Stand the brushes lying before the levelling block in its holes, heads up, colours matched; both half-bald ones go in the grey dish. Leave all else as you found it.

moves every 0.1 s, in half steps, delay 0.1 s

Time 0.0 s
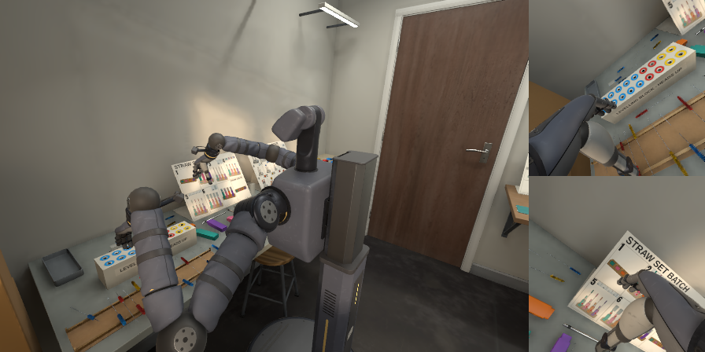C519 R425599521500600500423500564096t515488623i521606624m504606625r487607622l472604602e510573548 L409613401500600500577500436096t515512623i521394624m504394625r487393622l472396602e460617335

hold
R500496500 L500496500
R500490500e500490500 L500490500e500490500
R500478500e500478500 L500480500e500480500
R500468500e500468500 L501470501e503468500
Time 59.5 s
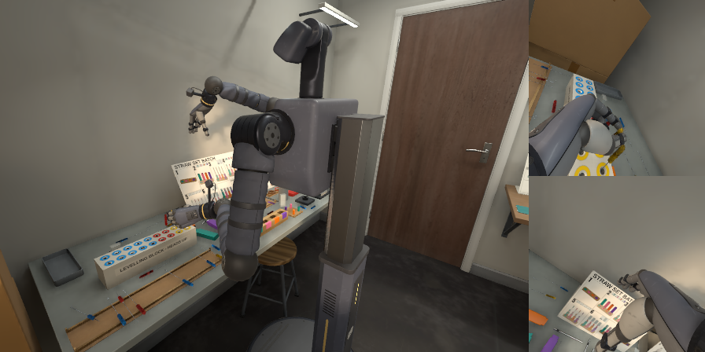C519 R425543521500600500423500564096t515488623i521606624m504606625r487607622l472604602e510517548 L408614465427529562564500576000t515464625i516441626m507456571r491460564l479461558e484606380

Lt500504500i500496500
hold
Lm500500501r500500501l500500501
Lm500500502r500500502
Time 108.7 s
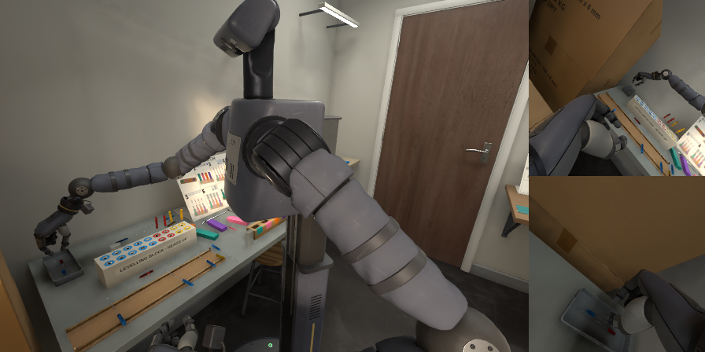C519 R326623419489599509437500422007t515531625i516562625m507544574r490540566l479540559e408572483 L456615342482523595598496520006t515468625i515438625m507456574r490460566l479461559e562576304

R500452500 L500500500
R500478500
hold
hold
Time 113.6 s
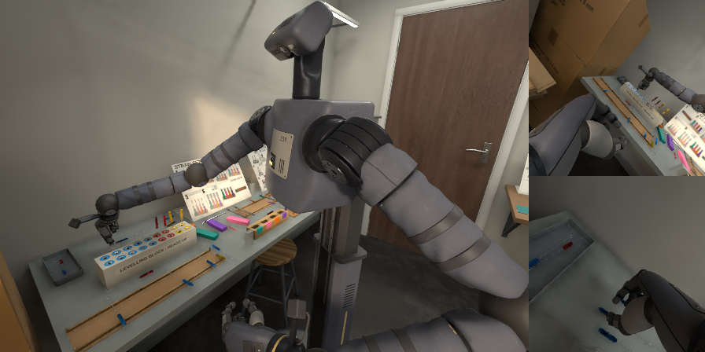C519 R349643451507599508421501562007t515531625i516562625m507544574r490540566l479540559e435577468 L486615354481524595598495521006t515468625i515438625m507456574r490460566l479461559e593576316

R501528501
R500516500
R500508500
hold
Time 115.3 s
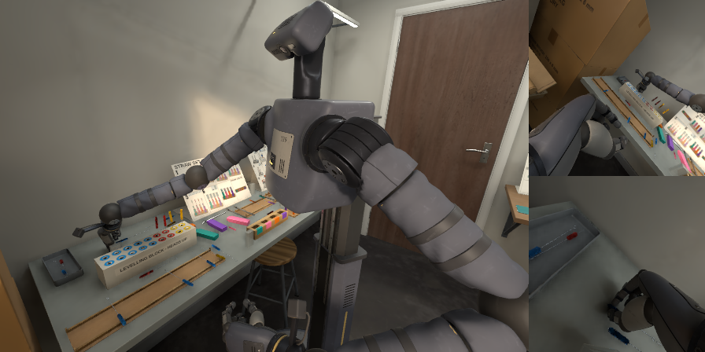C519 R349649451506599508421500562000t515537624i516558625m507544572r490540564l478540557e436578466 L486615354481524595598495521006t515468625i515438625m507456574r490460566l479461559e593576316

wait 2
R500500500
R500496500
R500488500
R500478500
R500470500
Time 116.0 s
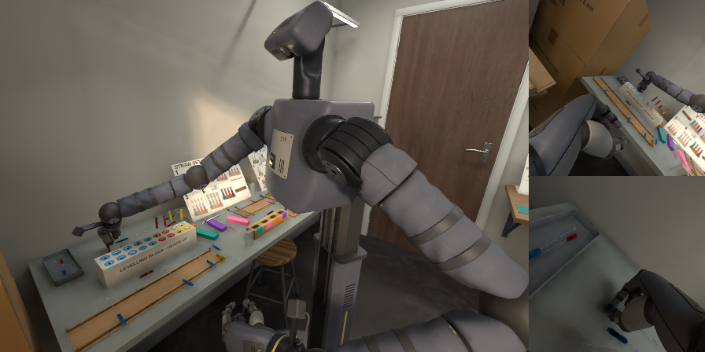C519 R349646451506599508421500562000t515537624i516558625m507544572r490540564l478540557e436578468 L486615354481524595598495521006t515468625i515438625m507456574r490460566l479461559e593576316

R500462500
R499468501
R500484500
R500496500
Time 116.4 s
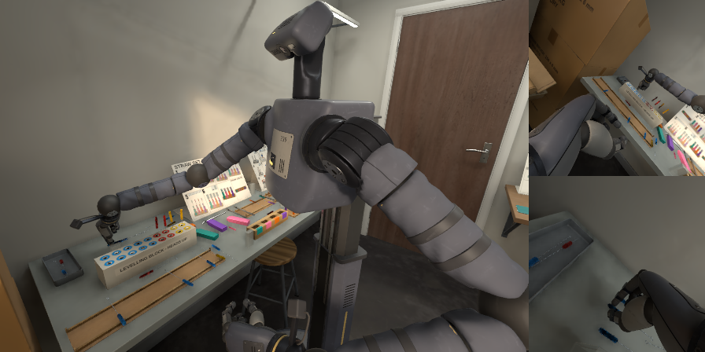C519 R349641451506599508421500562000t515537624i516558625m507544572r490540564l478540557e436577470 L486615354481524595598495521006t515468625i515438625m507456574r490460566l479461559e593576316

hold
hold
R501474496
R505448489
R511424480495502506500e498492531
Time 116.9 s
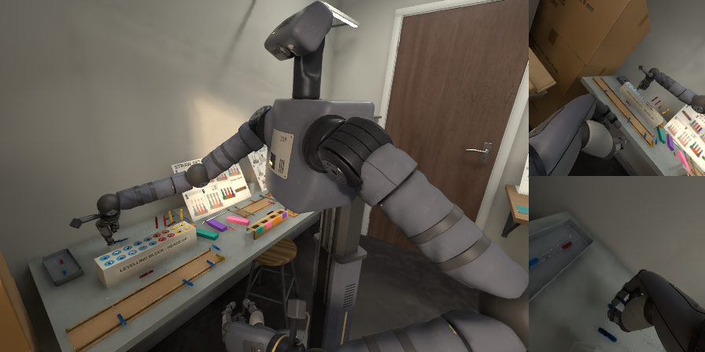C519 R349637450506599508421500562000t515537624i516558625m507544572r490540564l478540557e435577472 L486615354481524595598495521006t515468625i515438625m507456574r490460566l479461559e593576316

R516412474488504513500
R522410471482504522500
R523418470475506529500
R525426468470506535500
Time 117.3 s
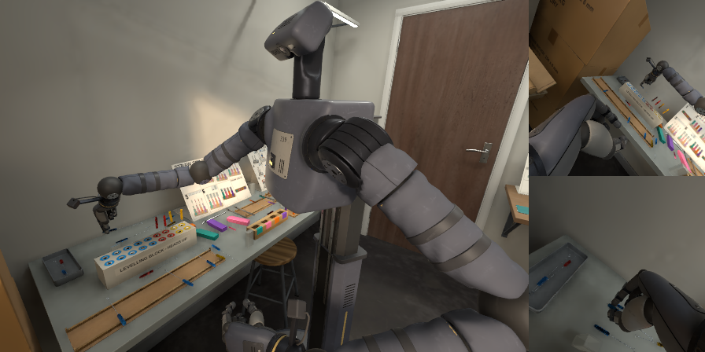C519 R352619444494600498423496564000t515537624i516558625m507544572r490540564l478540557e438578482 L486615354481524595598495521006t515468625i515438625m507456574r490460566l479461559e593576316

R525430468466504539500
R527436468463502542500
R527444468460500542500e542522543
R526450467459498541500
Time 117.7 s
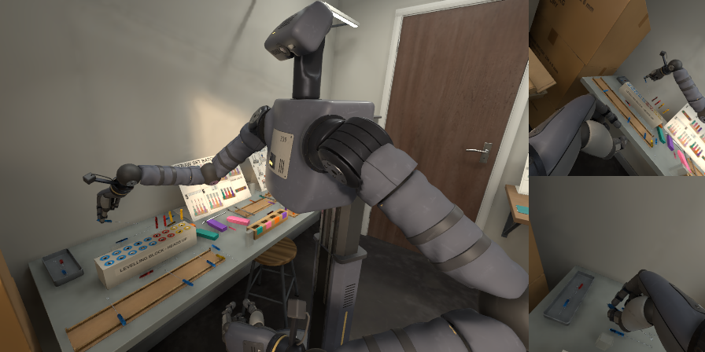C519 R357604436465590474427491568000t515537624i516558625m507544572r490540564l478540557e447583491 L486615354481524595598495521006t515468625i515438625m507456574r490460566l479461559e593576316

R525456468456496541500
R525464468454494539500
R526470467453494538500
R525476465453492535500
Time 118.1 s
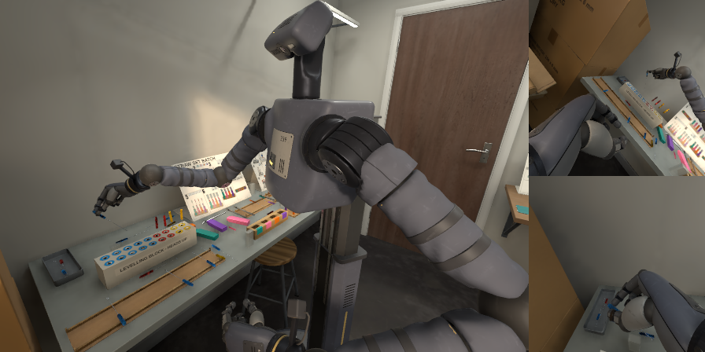C519 R361594428443564448428491568000t515537624i516558625m507544572r490540564l478540557e458590496 L486615354481524595598495521006t515468625i515438625m507456574r490460566l479461559e593576316

R523486467453490532500e559536501
R520498470454492528500e561538488
R518508473458492524500
R514518480471494516500
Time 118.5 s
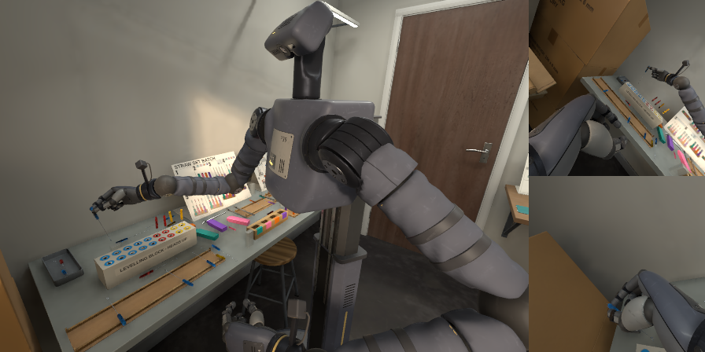C519 R366590421436529428425498566000t515537624i516558625m507544572r490540564l478540557e471598493 L486615354481524595598495521006t515468625i515438625m507456574r490460566l479461559e593576316

R510524487483496509500
R504518496
hold
hold
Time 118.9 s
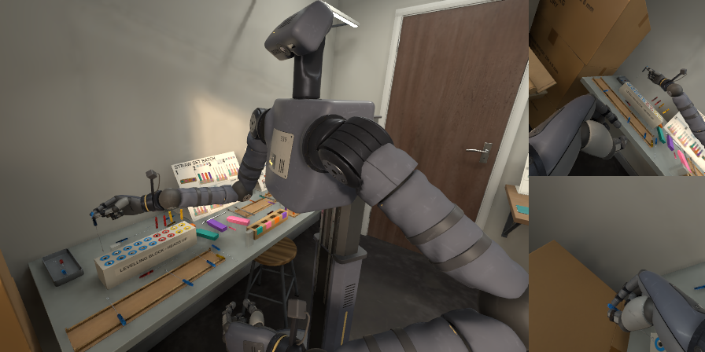C519 R367593418437517424423500564000t515537624i516558625m507544572r490540564l478540557e476601490 L486615354481524595598495521006t515468625i515438625m507456574r490460566l479461559e593576316

R500500500
R500502500
R504516501499500501500
R506530503496500502500
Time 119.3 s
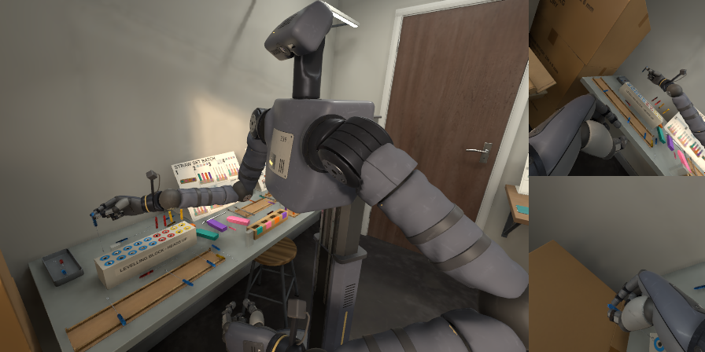C519 R367594419437516424423500564000t515537624i516558625m507544572r490540564l478540557e477602490 L486615354481524595598495521006t515468625i515438625m507456574r490460566l479461559e593576316

R503530503
R501522501499502501500
R500514500e505504494
R500512500e501500501
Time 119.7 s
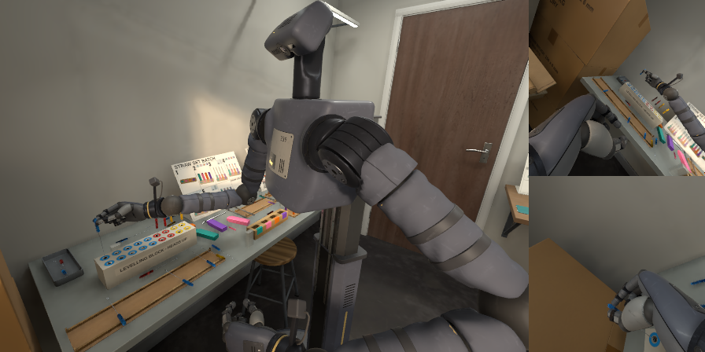C519 R368600419436515424424501565000t515537624i516558625m507544572r490540564l478540557e480604487 L486615354481524595598495521006t515468625i515438625m507456574r490460566l479461559e593576316

R500508500e503500500
R501510501e505504494
R501520501
R500532500
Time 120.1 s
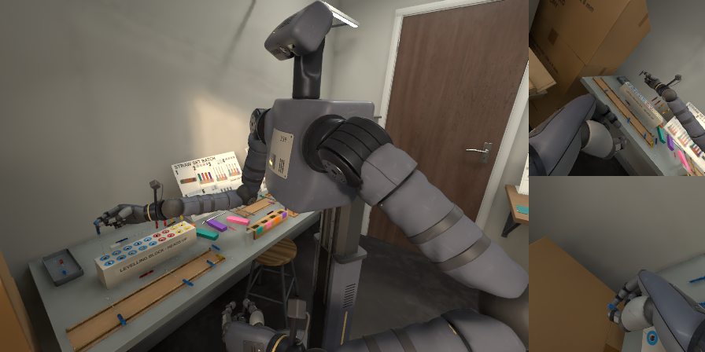C519 R368602419436514424424501565000t515537624i516558625m507544572r490540564l478540557e481604486 L486615354481524595598495521006t515468625i515438625m507456574r490460566l479461559e593576316

R500540500
R500544500e525512465
R500542500e527514457
R500538500e523512458
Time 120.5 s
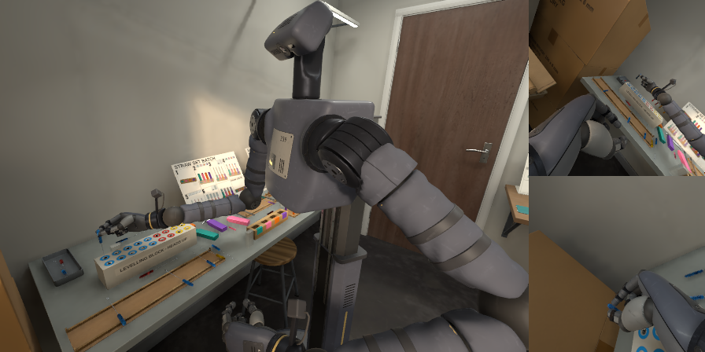C519 R368611419436514424424501564000t515537624i516558625m507544572r490540564l478540557e486607479 L486615354481524595598495521006t515468625i515438625m507456574r490460566l479461559e593576316

R500528500e515508473
R500518500e509504484
Re504502493
hold
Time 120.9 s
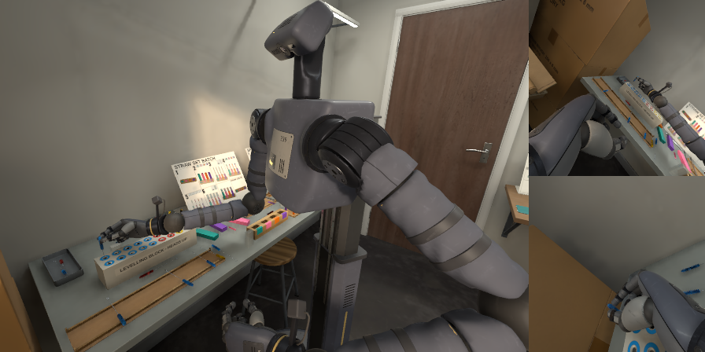C519 R368615419436515424424501564000t515537624i516558625m507544572r490540564l478540557e488608475 L486615354481524595598495521006t515468625i515438625m507456574r490460566l479461559e593576316

hold
Rt499502500
Rt500501500i500499500
Rt500499500i500501500
Rt501498500i500502500
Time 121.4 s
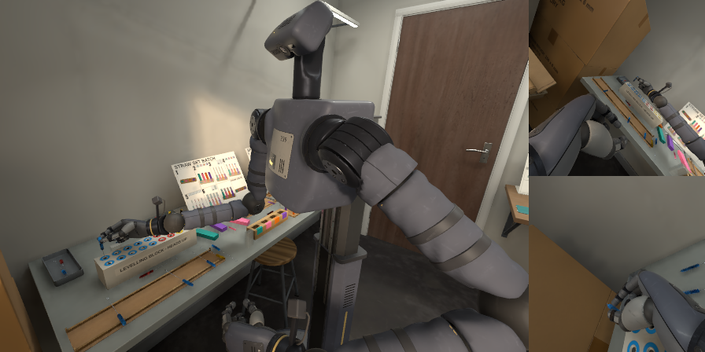C519 R368615419436515424424501565000t515537625i516558625m507544572r490540564l478540557e488608475 L486615354481524595598495521006t515468625i515438625m507456574r490460566l479461559e593576316

Rt500496500i499504500
Rt500497500
Rt500497500i500502500m500500501r500500501l500500501
Rm500500502r500500502
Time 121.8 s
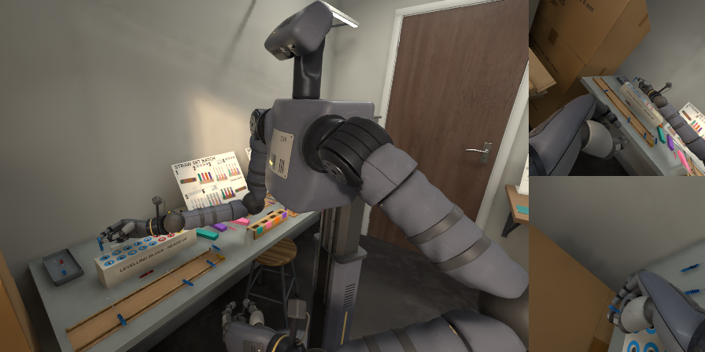C519 R368615419436514424424501565004t515533625i515561625m507544572r490540564l478540557e488608475 L486615354481524595598495521006t515468625i515438625m507456574r490460566l479461559e593576316

Rl500500502
hold
R501498501
R505486510504500498500
R507472515513502495500
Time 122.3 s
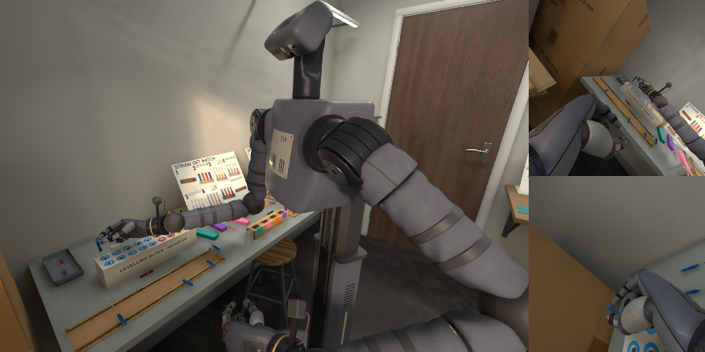C519 R368615419436515424424501565005t515532625i516561625m507544574r490540566l478539559e488608477 L486615354481524595598495521006t515468625i515438625m507456574r490460566l479461559e593576316

R506460522524504489500
R504456528532506484500
R498462531539508476500
R492470531543508472500
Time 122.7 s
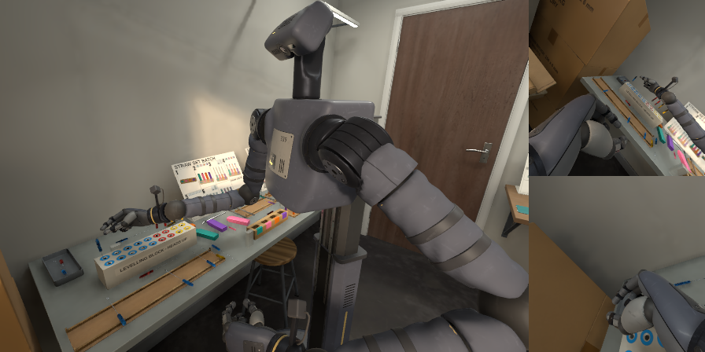C519 R369607426436538434427494568005t515532625i516561625m507544574r490540566l478539559e478601493 L486615354481524595598496521006t515468625i515438625m507456574r490460566l479461559e593576316

R485478536546508469500
R480486542546508466500
R473496546546506463500e427458508
R469504550544504459500e425456501
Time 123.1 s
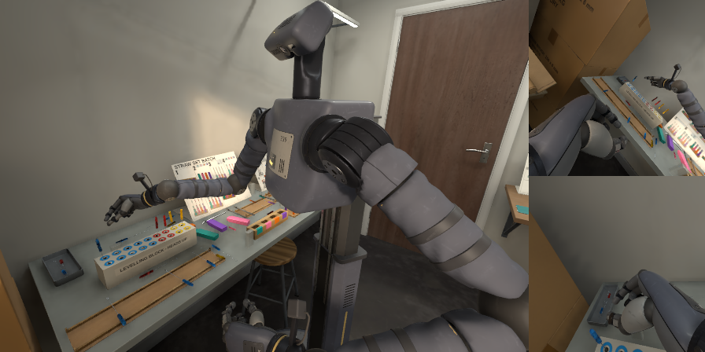C519 R366605434444568452428490569005t515532625i516561625m507544574r490540566l478539559e463592497 L486615354481524595598496521006t515468625i515438625m507456574r490460566l479461559e593576316

R463514553543502458500e430458492
R459524555541500459500e437460485
R456532558538498459500e441462480
R455538559536496459500e446462476
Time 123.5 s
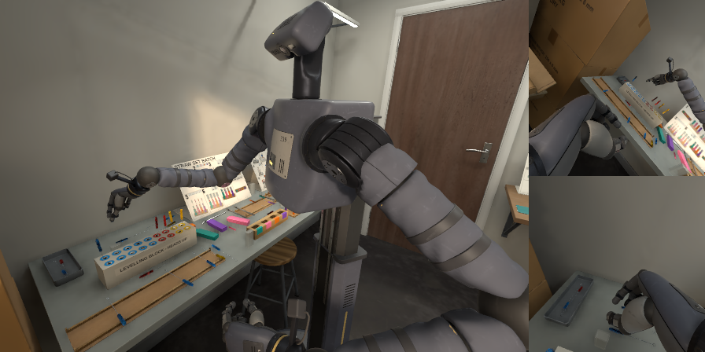C519 R359610446469592478426490566005t515532625i516561625m507544574r490540566l478539559e449584494 L486615354481524595598495521006t515468625i515438625m507456574r490460566l479461559e593576316

R453544558533494462500
R455550556530494465500
R458554551525492471500
R463552542519492477500
